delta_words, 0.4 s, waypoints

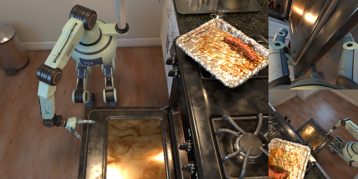R -330 1450 778, 87 50 3, -50 87 -1, 142, tips 0 -82 147, 71 45 146, -71 45 145. Camera 1467, -2 80 60, 100 2 0

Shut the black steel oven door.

R right 10 up 90 tipleft 1t500499500i501493501m501492502
